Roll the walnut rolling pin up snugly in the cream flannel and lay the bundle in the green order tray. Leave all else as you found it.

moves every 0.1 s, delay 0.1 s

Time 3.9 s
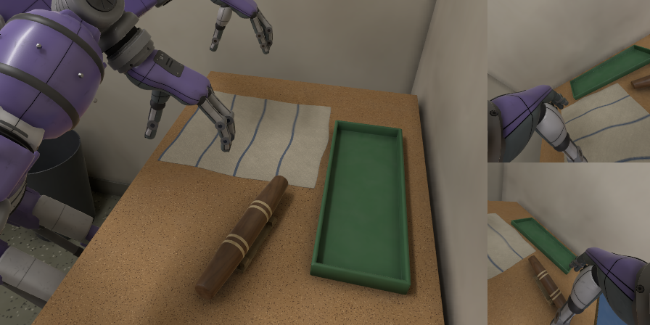C539 R477591381500600500600500493096t515488623i521606624m504606625r487607622e424576321 L495597474500600500400500507096t515512623i521394624m504394625r487393622e443581539

hold
B500500506
B500500521
B500500539
B500500553
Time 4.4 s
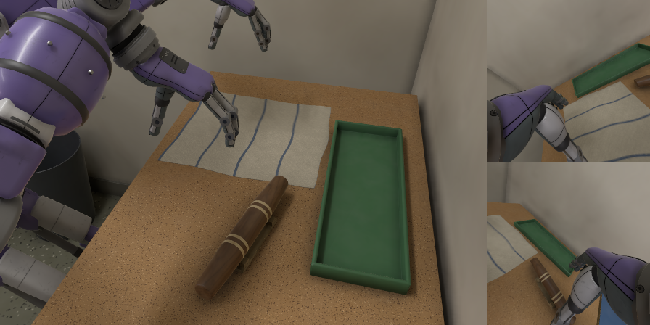C539 R480591387500600500600500498096t515488623i521606624m504606625r487607622e430576324 L493597481500600500400500501096t515512623i521394624m504394625r487393622e437581543

B500500558
B500500551
B500500537
B500500517
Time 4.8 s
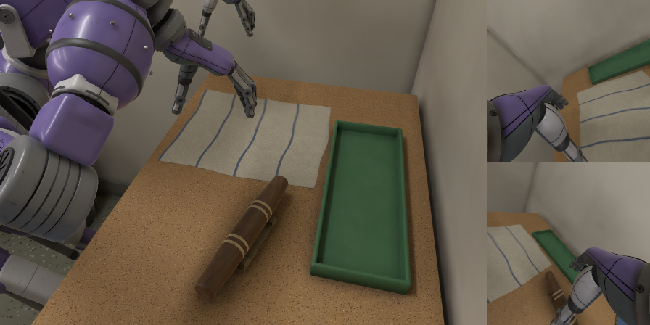C539 R485591405500600500599500513096t515488623i521606624m504606625r487607622e446576335 L484597499500600500401500487096t515512623i521394624m504394625r487393622e420581552

hold
hold
hold
hold
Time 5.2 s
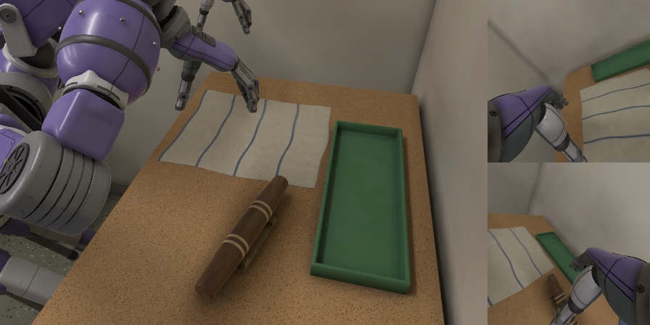C539 R485591405500600500599500514096t515488623i521606624m504606625r487607622e446576335 L484597500500600500401500486096t515512623i521394624m504394625r487393622e420581552

hold
R502506496500503500500t500505501i500495501m500494500r500495500 L498505503500502500500t500495501i500505501m500506500r500506500
R505513491500506500500t500510501i500490501m500490500r500490500 L496511507500504500500t500489501i500511501m500511500r500511500
R508523485500511500500t500512503i500493502m500495500r500494500 L493520513500507500500t500489501i500512501m500512500r500512500
R512531480500515500500t500502500i500499500r500499500 L490527518500510500500t500487500i500512500m500512500r500512500
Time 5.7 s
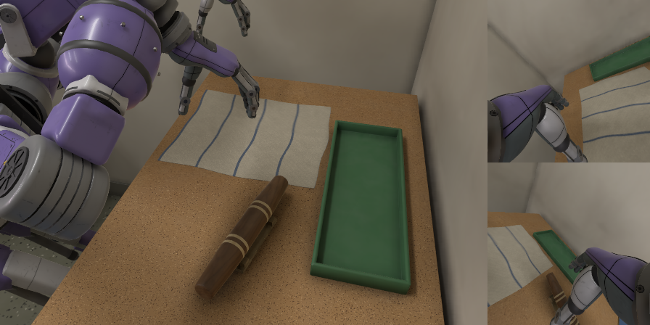C539 R487596402500600500600500505086t515497625i521597626m504599625r488599622e445579333 L483601503500600500400500492083t515503624i521405626m504403625r488403622e416584555

R514538475500517500500t500501500i500499500m500499500r500498500 L488533521500511500500t500488500i500511500m500512500r500512500
R514540474500518500500t500514501i500491501m500494500 L488534522500512500500t500488500i500511500m500512500r500512500
R514541473500519500500t500500499i500500499m500498500r500498500 L487535522500513500500t500488500i500511500m500512500r500512500
R514539474499519500500t500504500i500499500m500498500r500499500 L487534522500512500500t500495500i500502500m500501500r500505500
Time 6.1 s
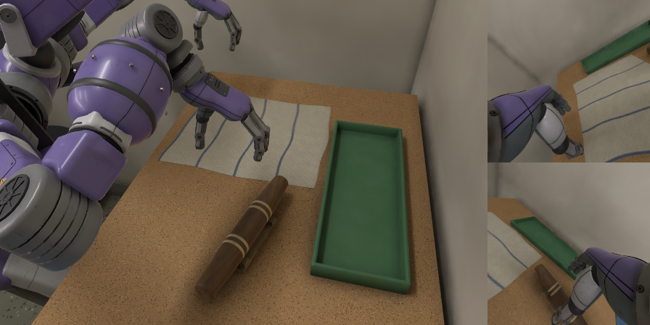C539 R493611393500600501599501483076t515503626i521593626m504596625r488597622e442587329 L478613510500600500400500507059t515490624i521417626m504416625r488416622e401594562

R514538474499518500500t500493499i500503499 L488534522500511500500t501483498i500508499m500503499r500504500
R513535477500516499500e495511495 L489531520499511500500t500499500i500503500m500503500r500503500
R510528482500513499500e496507496 L492524515499509500500t500494500i500505500m500504500
R507519488500509500500 L494516510500506500500t501484496i500512498m500509499
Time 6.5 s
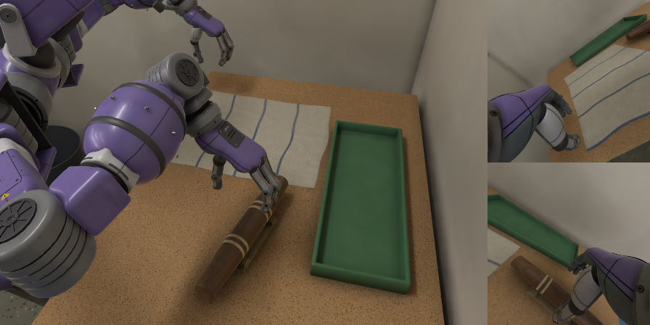C539 R498626382500600500591500459082t515499625i521595626m504596625r488597622e440592326 L473627519500600500403500523042t516480624i521424625m504421625r488422622e387598564

R504509494 L497507505t500502500i500499500m500501500
R501503498499501500500 L499502502i500497500
Lt499512502m500497501
R500499501500500500500
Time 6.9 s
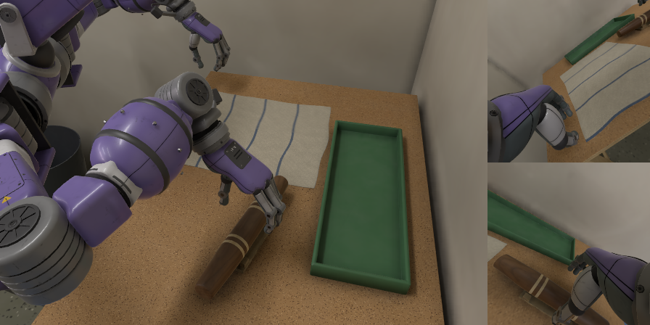C539 R500629380500600500589500454082t515498625i521596625m504596625r488597622e440593326 L472630521500600500404500527041t516480624i521425625m504424625r488423622e385598564

hold
R500500500t500501500i500498500m500497500r500497500
R500504499t500503500i500495500m500495500r500495500
R500509499m500495500r500495500
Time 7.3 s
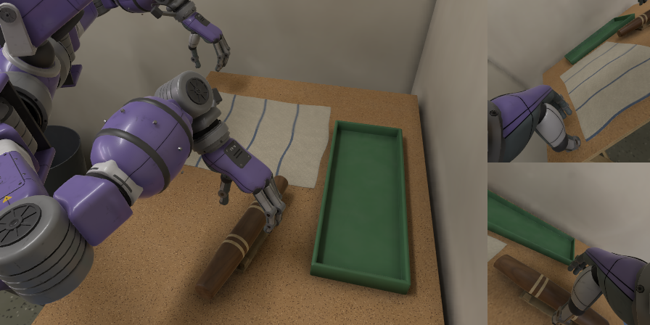C539 R500630380500600500589500454079t515499625i521594625m504593625r488594622e440593326 L472630521500600500404500527044t515483624i521424625m504423625r488423622e385598564

R501517499500499500500t500503500i500495500m500495500r500495500
R501522500t500503500i500495500m500495500r500495500
R501524500i500495500m500495500r500495500
R500524500t500503500i500495500m500495500r500495500
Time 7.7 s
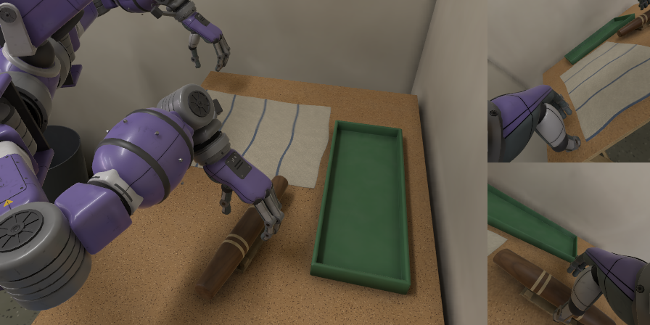C539 R500637380500600500589500455070t515503625i521588625m504588625r488589622e440596326 L472630521500600500404500527044t515483624i521424625m504423625r488423622e385598564

R500517500i500495500m500495500r500495500
R500511500t500502500i500495500m500495500r500495500
Rt500503500i500495500m500495500r500495500
Ri500495500m500495500r500495500
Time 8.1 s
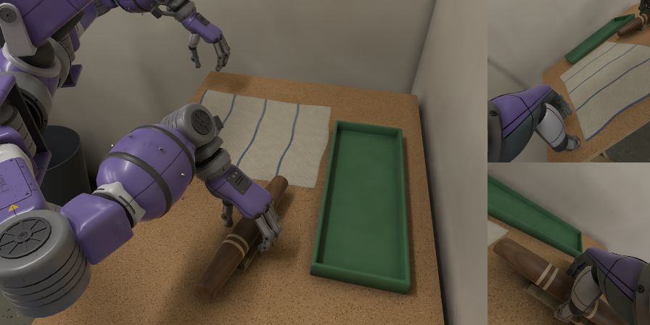C539 R500643380500600500589500455062t515505625i521582625m504582625r488583622e440598325 L472630521500600500404500527044t515483624i521424625m504423625r488423622e385598564

Rt500503500i500495500m500495500r500495500
Rt500503500i500495500m500495500r500495500
Rt500503500i500495500m500495500r500495500
Rt500503500i500495500m500495500r500495500
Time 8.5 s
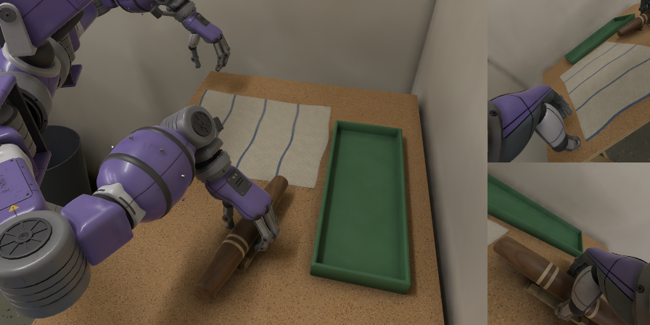C539 R500643380500600500589500454052t515508625i521576625m504576625r488577622e440598325 L472630521500600500404500527044t515483624i521424625m504423625r488423622e385598564

Rt500504500i500495500m500495500r500495500
Rt500504500i500495500m500495500r500495500
Rt500505500i500495500m500495500r500495500
Rt500505500i500494500m500495500r500495500
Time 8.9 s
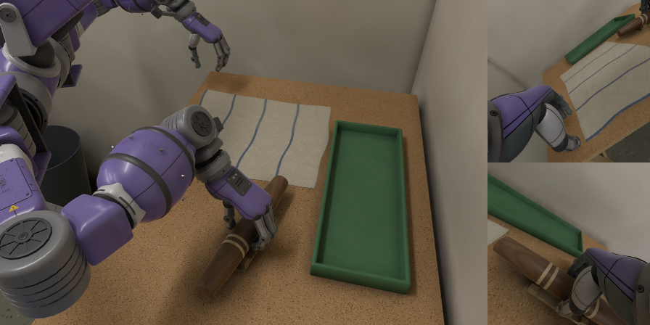C539 R500643380500600500589500454041t515513625i521569626m504569625r488570622e440598325 L472630521500600500404500527044t515483624i521424625m504423625r488423622e385598564

Rt500501500i500494500m500495500r500495500
R500495500t500507499i500497499m500499499r500494500
R500489501t501516498i500494498m500498499r500498499
R499482506500499499500t501525495i500491497m500497498r500497499
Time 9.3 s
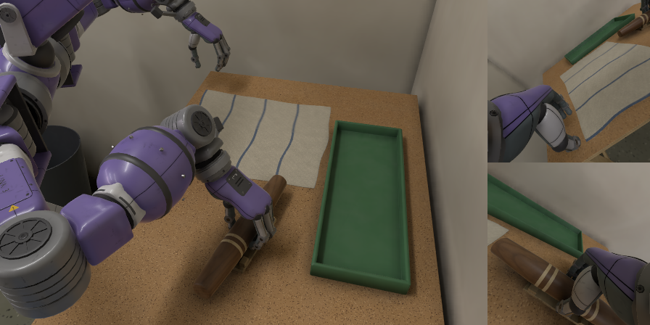C539 R500642380500600500589500454039t515513625i521567626m504567625r488566622e440597325 L472630521500600500404500527044t515483624i521424625m504423625r488423622e385598564

R498479513t501525495i500489497m500495498r500497499 L500500500
R497482527500498500500t500525495i499486496m500492498r500497499
R495489540500497501500i499485496r500496499e528488522
R494495550500496500500
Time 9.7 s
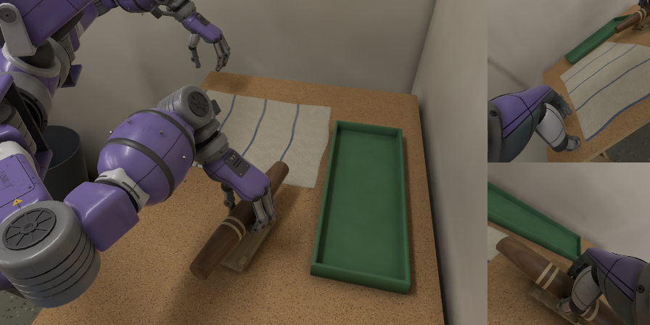C539 R499635388500600500590500457037t516516624i521568626m504567625r487567622e447594331 L472630521500600500404500527044t515483624i521424625m504423625r488423622e385599564

R493498553500496500500
R493499555500496500500
R493499554500496500500e531488542
R493499554501496500500e524475544
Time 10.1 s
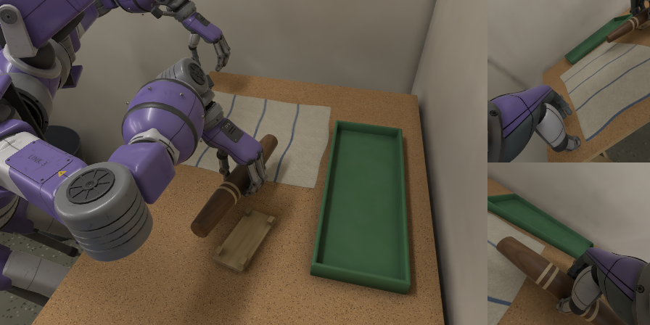C539 R496635410500600500592500462037t516515625i521567626m504567626r487567622e461590347 L472630521500600500404500527044t515483624i521424625m504423625r488423622e386599564

R493499554501496500500e521474548
R493499553500497500500e518478549
R493498554500497500500e514478551
R493498554501496500500e511485551
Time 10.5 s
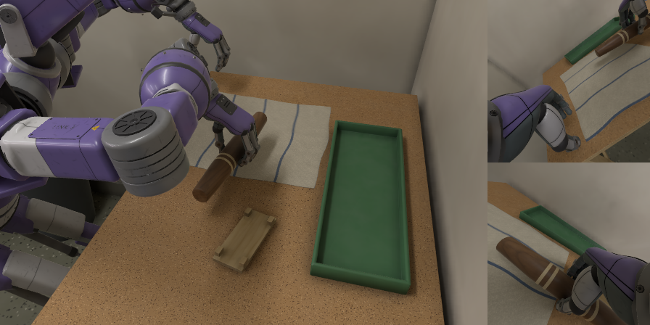C539 R493635433500600500594500466037t516515625i521567626m504567626r487567622e468580368 L472630521500600500404500527044t515483624i521424625m504423625r488423622e386599564

R493499554501496500500e509493551
R493499553501496500500t499525495r501496499
R493500553500496500500
R493501551500496500500
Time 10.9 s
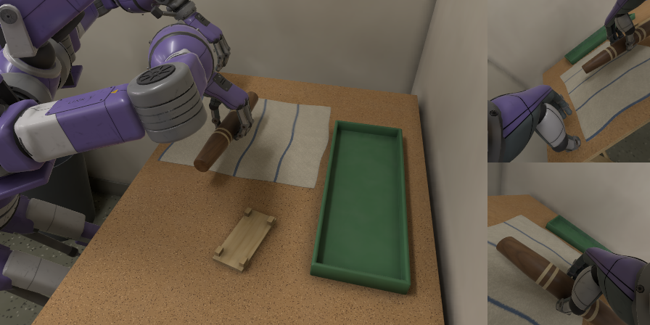C539 R489635455500600500596500472037t516515625i521567626m504567626r487567622e471578390 L472630521500600500404500527044t515483624i521424625m504423625r488423622e386599564

R494505544500497500500
R496513530501498500500
R498519517
R499520507501499500500
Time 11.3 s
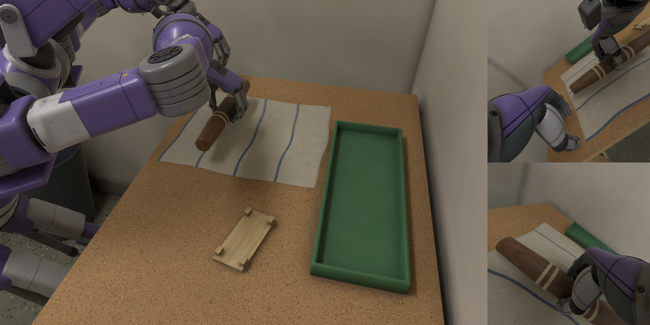C539 R487639472500600500597500475037t516515625i521567626m504567626r488567622e471581404 L472630521500600500404500527044t515483624i521424625m504423625r488423622e386599564

R499518503
R500512500t498525495
R500506500
hold
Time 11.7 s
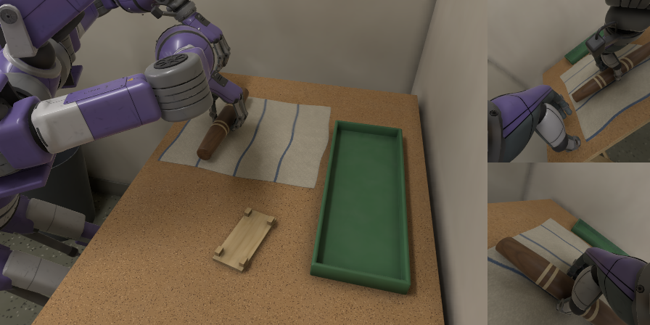C539 R487645473500600501597500476037t515515625i521567626m504567626r488567622e471585405 L472630521500600500404500527044t515483624i521424625m504423625r488423622e386599564

R500501499
hold
hold
R500499500
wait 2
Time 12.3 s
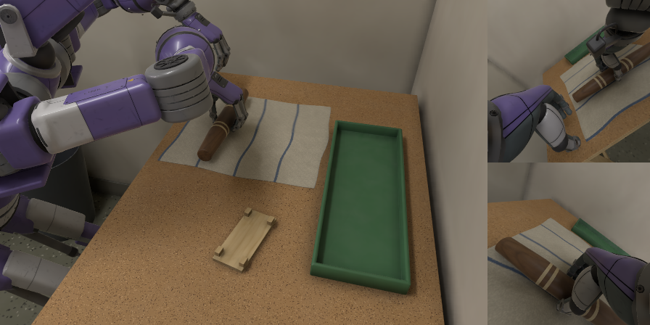C539 R487645473500600501597500476037t515515625i521567626m504567626r488567622e471584405 L472630521500600500404500527044t515483624i521424625m504423625r488423622e386599564

hold
R500500500t499521496i500488497m500494498r500497499
R500502500t499509499i500495499m500497499r500499500
R500501500t500499500i500501500m500501500r500501500
R500500500499500500500t500499500
R500498500t500499500i500502500m500502500r500502500
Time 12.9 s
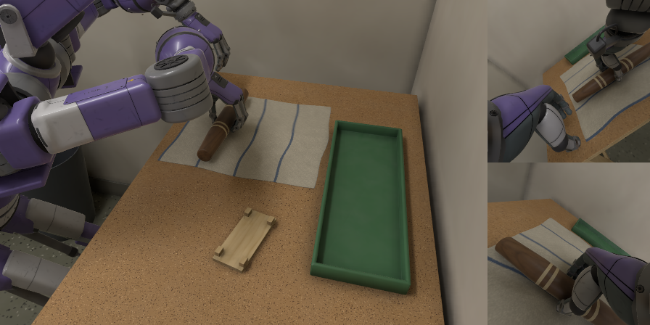C539 R487645473500600500597500476040t515513625i521568626m504568626r488568622e471585405 L472630521500600500404500527044t515483624i521424625m504423625r488423622e386599564

R500495500t500499500i500502500m500503500r500503500
R500486499t500496500i500505500m500505500r500506500
R499478499t500492499i500515499m500513499r500512500
R493474495m500513499r500512500
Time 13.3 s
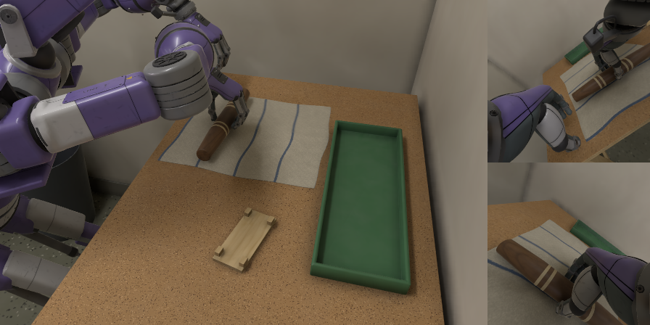C539 R486639472500600500597500476055t515508624i521578626m504577625r488577622e471582404 L472630521500600500404500527044t515483624i521424625m504423625r488423622e386599564

R486476488t500498500i500509500m500509500r500509500
R474483479500501500500t500503500i500502500e494475485 L500503496
R464492472t500505500e494476482 L500507492
R459499468t500504500i500499500e496485482 L501512485500500501500
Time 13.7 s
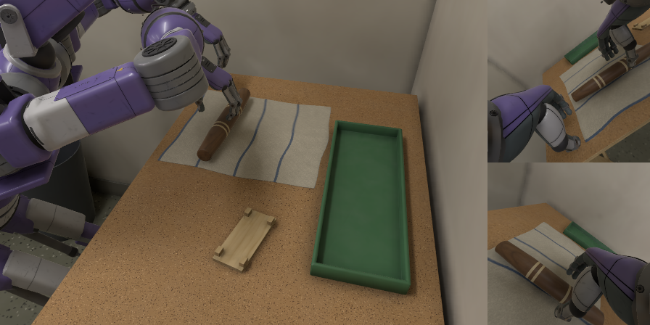C539 R477633465501600500597499475060t515508624i521583625m504583626r487583622e469573398 L472631519500600500404500527044t515483624i521424625m504423625r488423622e386599564

R459505467499501501500 L501517480
R462513470 L502520477
R468519476500501501500e497493496 L501519479
R477520483e496492501 L501515483
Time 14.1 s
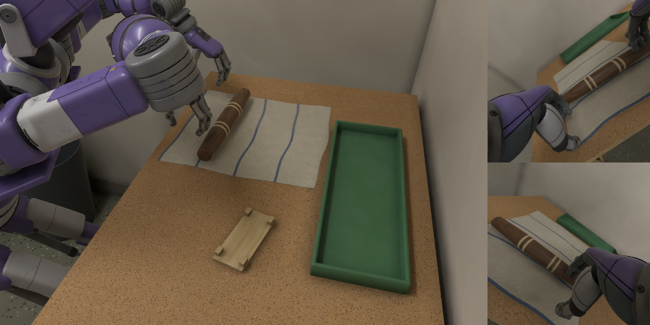C539 R461637452500600500597500474057t515510624i521583625m504583626r487583622e468571393 L473639511499600500404499527044t515483624i521424625m504423625r488423622e391600564

R486517490e499498503 L501510489
R493510496 L501505494
R498504499
hold
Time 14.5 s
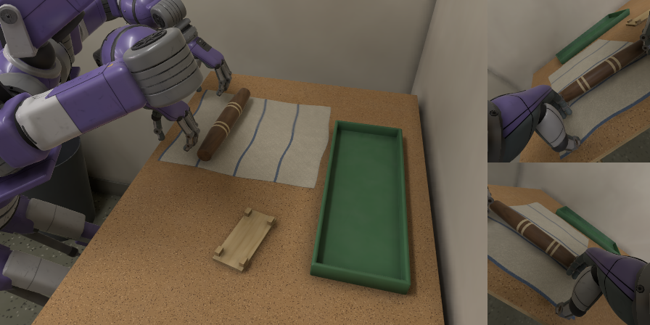C539 R458642449500600500596500474057t515511624i521583625m504583626r487583622e468570394 L473641507500600500404500527044t515483624i521424625m504423625r488423622e393601563

hold
R500501500t500503500i500497500m500497500r500497500 L499502500
R499503500t500505500i500495500m500495500r500495500 L499504500
R498506501t500505500m500495500 L499506501
R498508501500500501500t500501500i500499500m500499500r500497500 L499508501
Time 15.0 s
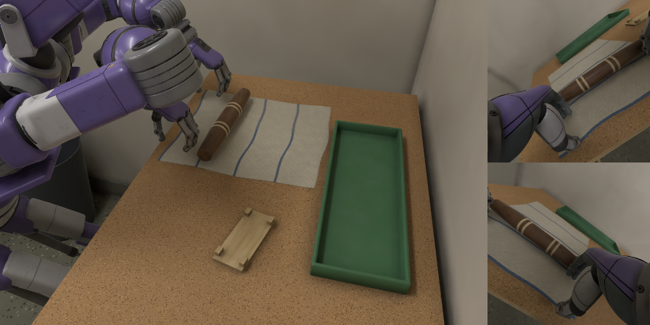C539 R457643449500600500596500474051t515514624i521579625m504580626r488580622e468571395 L473642507500600500404500527044t515483624i521424625m504423625r488423622e393601563

R499508501t500506500i500497500m500498500 L499509501
R499508500t500501500i500498500 L499509500
R499508500t500505500i500497500m500497500 L500508500
R500507500t500499500i500499500m500499500 L500507500
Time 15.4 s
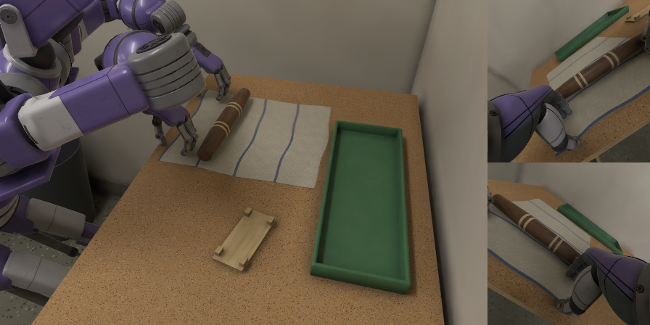C539 R457646450499600500596501474045t515517624i521577625m504577626r488578622e469574396 L472646508499600500404499527044t515483624i521424625m504423625r488423622e392602564

R501505500 L500505500
R500504500i500501500 L500504500
L500504500
Rm501501500
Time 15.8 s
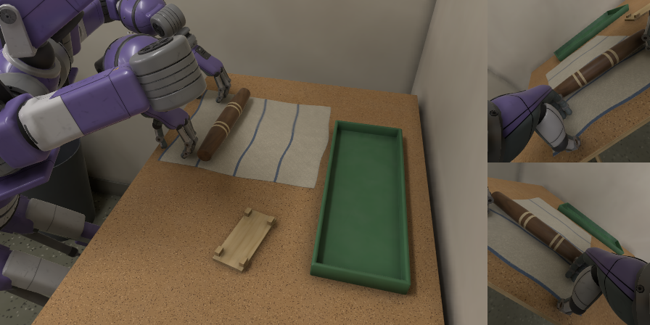C539 R457647450500600500596500473044t515517624i521576625m504576625r488578622e469574397 L473647508500600500404500527044t515483624i521424625m504423625r488423622e392602564

Ri501502500m501502500
Li500499501
Rt500503500i500498500m500498501r500497499 Lt500497500i500502500m500502500r500503500
R501503500t500505500i500496500m500496500r500494499 Lt500495500i500504500m500504500r500505500
L501503499i500505500m500505500r500505500
R502502500t500504500i500496500m500496500r500495500 L502503499t500495500r500505500
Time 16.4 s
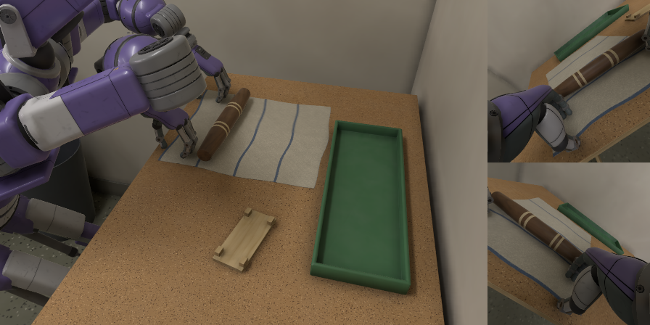C539 R457647450500600500596500474040t515519624i521574625m504574625r488574621e469574396 L473647508500600500404500527041t515482624i521425625m504425625r488426622e392602563

R503502500t500504500i500496500m500496500r500496500 L503503499t500495500i500504500m500504500r500505500
R504502500t500504500i500496500r500496500 L503502499t500495500i500505500m500504500r500505500
R504502500t500504500i500496501m500496501r500496500 L503503498m500504500r500505500
R504502500t500505500m500496501r500496500 L503502498t500495500i500504500m500504500r500505500
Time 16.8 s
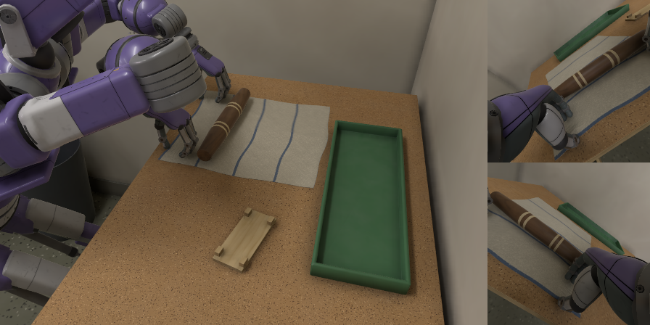C539 R458647450499600500596501473033t515522624i521570625m504570625r488569621e469574395 L474647507500600500404500527032t515477625i521431625m504431625r488432622e394602563

R504502500t500505500i500496501m500496501r500496500 L503503498t500495500i500504500m500504500r500505500
R504503500t500505500i500495500m500495500r500496500 L504502498t500494499i500504500m500504500r500505500
R504503500t500505500i501495500m500495500r500496500 L504503498t500493499i501504500m500504500r500505500
R504502500t500505500i501495500m500495500r500496500 L504502498t501493499i501504500m500504500r500505500
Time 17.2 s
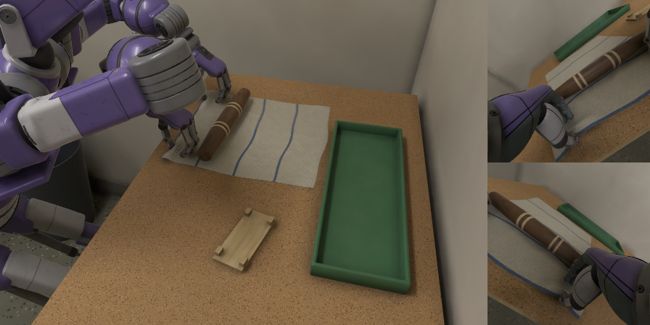C539 R460647449500600500596500473021t515527625i520563625m504564625r488564621e470574394 L475647506500600500404500527023t515474624i520436625m504436625r488439622e396603563

R504502500t500505500i500495500m500495500r500496500 L504502499i500503500m500504500r500505500
R504503500t500506500i500495500m500495500r500496500 L504502498t500496500i500503500m500504500r500505500
R504502500t500506500i500495500m500495500r500496500 L504502498i500503501m500504501r500505500
R504503500t501507499i500495500m500495500r500496500 L503503499t500496501m500504501r500505500
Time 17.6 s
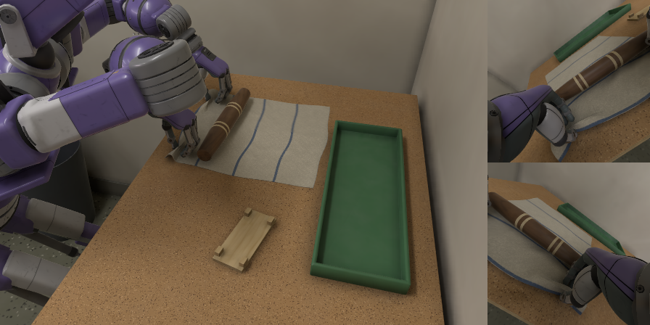C539 R461647449499600500596501474012t514530625i521557625m504558625r488559621e470574393 L476647506500600500404500527013t515469624i521441625m504441625r488445622e397603563

R504503499t501508499i500495500m500495500r500496500 L503503499t501495500i500503500m500504500r500505500
Rt501508499i500495500m500495500r500496500 Lt500494500i500504500m500505500r500506500
R501502500i500495500m500495500r500496500 L501503500t501492499i500505500m500505500
Rt500506500i500495499m500495500r500496500 Lt501491499m500505500
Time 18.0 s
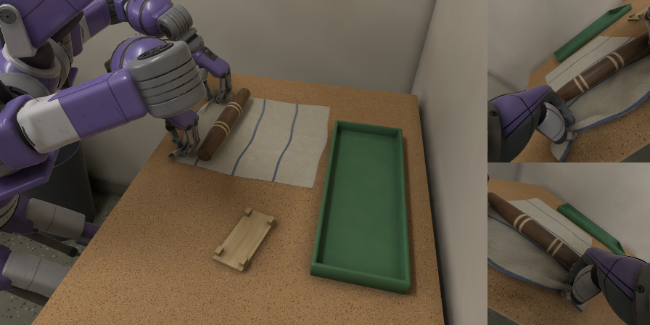C539 R462647449499600500596501474000t515537625i521551626m504552625r488554621e470574393 L477647505499600500404499527006t514468625i521446625m504447625r488451622e398603563

Rt500507500m500495500r500495500 Lt501492499i500505500m500505500
Rt501507498i500495498m500499499r500495500 Lt500493500i500505499m500505500
Rt501513496i499491497m500496498r500496500 Lt500492500i500505499
Rt502519493i498488495m500495497 Lt500494498i500503499m500502499
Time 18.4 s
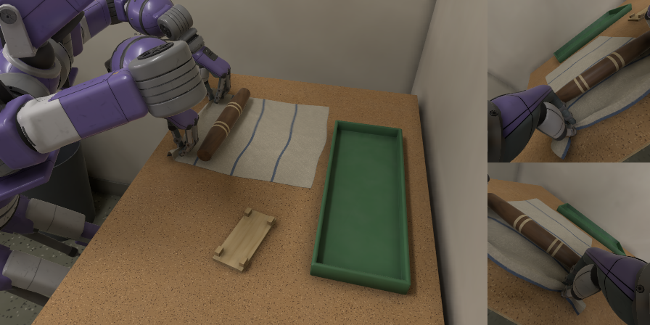C539 R462647449499600500596501474000t515537626i522550626m504550626r487548622e470574393 L477647505500600500404500527000t515464626i521449626m504451626r488453622e398603563

Lt501488496i499507498m500504498
Lt501482493i499511496m501506497
Lt502479493i499511496m501507497
hold
hold
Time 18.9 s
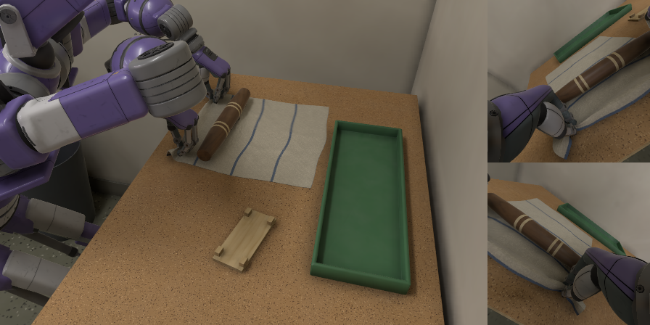C539 R462647450499600500596501474000t514538625i520550626m504549625r488547621e470574393 L477647505500600500404500527000t515463626i523451625m504452626r488453622e398603563

Li497510496
L499504500500500501500
R498502500 L498504501501500502500
R496502501500500502500 L495503502
R493502502500500503500 L492503502501500503500
R490502502501500503500 L490503503501500504500
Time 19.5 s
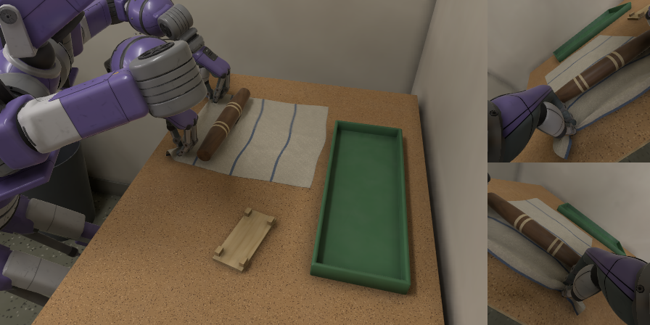C539 R461647450497600500596503473000t514538625i520550626m504549625r488547621e470575393 L476647506498600501404498527000t514463626i521450625m504451626r488453622e398603563

R489502503501500504500 L490503503501499504500
R489502503501500504500 L489503503501499504500
R490502503501500504500 L489503503501500505500
R489502503501500504500 L489503504501500505500
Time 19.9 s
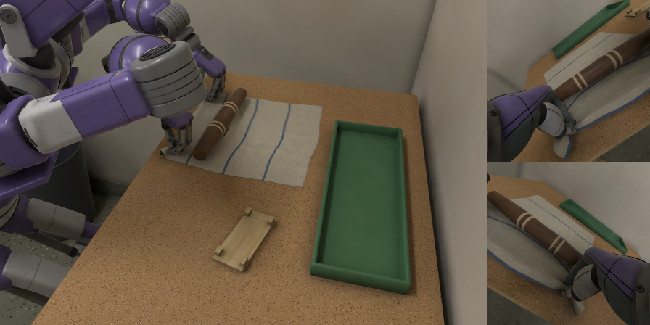C539 R457647451493600502596507473000t514538625i520550626m504549625r488547621e470575394 L472647507493600502404493526000t514463626i521450625m504452626r488453622e396602563

R489502503501500504500 L489503504501500504500
R490501503501500504500 L489502503501500504500
R491500502 L490501503
R494497502 L494498502
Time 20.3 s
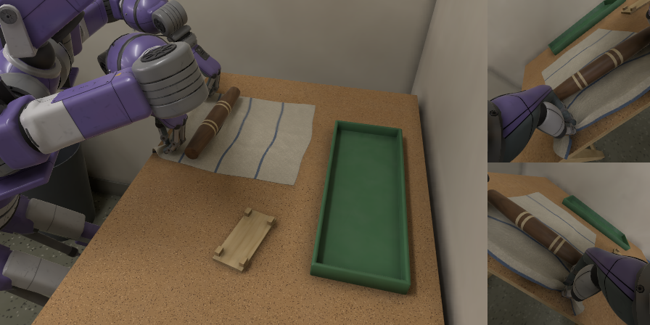C539 R452647452488599503596513473000t514538625i520550626m504549625r488547621e470576395 L467647508488599504404487526000t514462626i521450626m504451626r488453622e394602563

R501490500498499496500 L501491500499500496500
R508485498497500492500 L507485497498500492500
R509485498497500491500 L509485497497500492500
R507489498498500493500 L508489498498500494500
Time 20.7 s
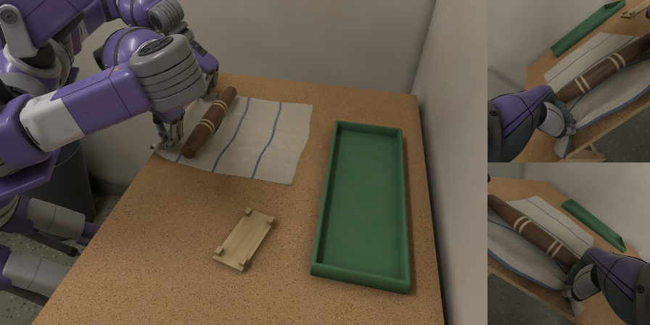C539 R454643452495600501596505473000t514538625i520550626m504549625r488547621e468572397 L469643507495600502404494526000t514462626i521450625m504451626r488453622e392601563

R504494499 L504494499499500496500
L501498499
hold
hold
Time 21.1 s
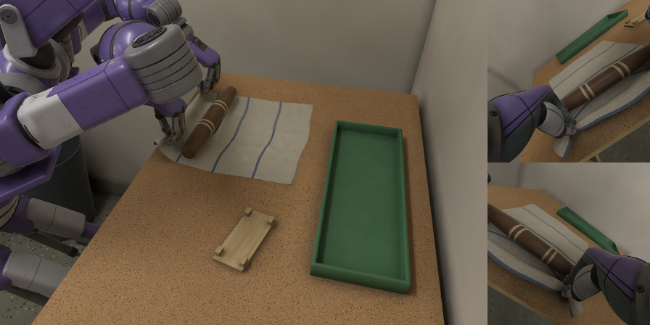C539 R456640451500600499596500474000t514538625i520550626m504549625r488547621e468570397 L471641507499600500403499526000t514462626i521450625m504452626r488453622e392601564

hold
R504498499 L504498499
R509495498 L508495497
R516491497501500499500 L515491494
R521489496 L520489492
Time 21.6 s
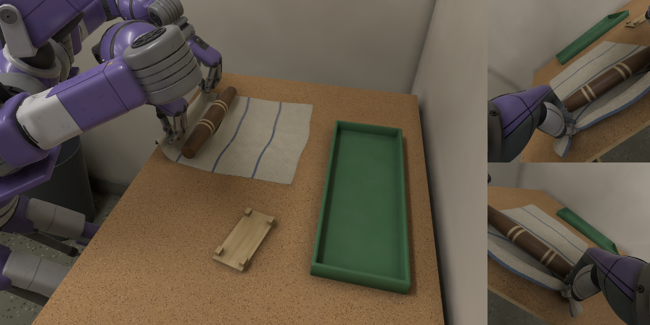C539 R458639451500600499596500474000t514538625i520550626m504549625r488547621e468570394 L473639506499600500403499526000t514462626i521450625m504452626r488453622e396601563

R526490494 L525489491
R528493493 L528492491e528496493
R529496492 L529496491500500499500
R529499492 L530499492
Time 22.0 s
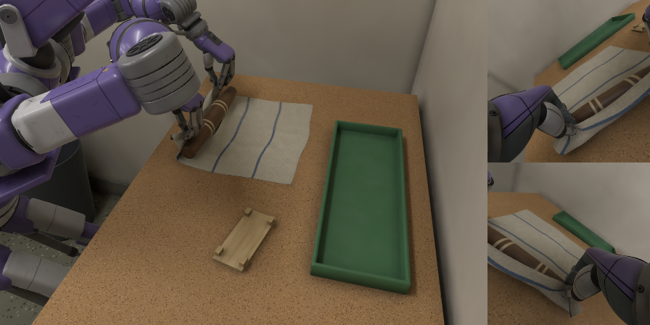C539 R469635449500600500596500474000t514538625i520550626m504549625r488547621e468570385 L484635503499600500403499526000t514462626i521450625m504452626r488453622e408600560

R528502492 L529502492
R526504492e499503486 L527504492
R520503494 L519504494
R513501496 L513502497
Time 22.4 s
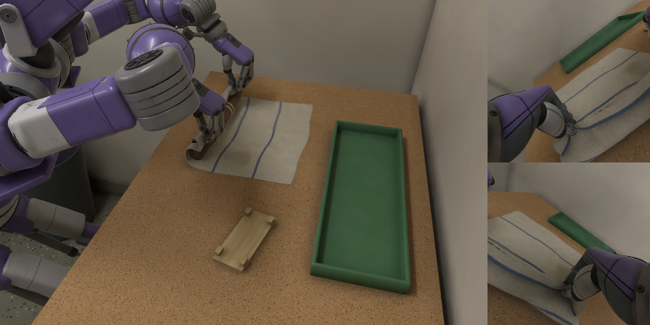C539 R481636445500600500596500474000t514538625i520550626m504549625r488547621e468572379 L495636499500600500403500526000t514462626i521450625m504452626r488453622e418601556

R506501498 L506501499
hold
hold
hold
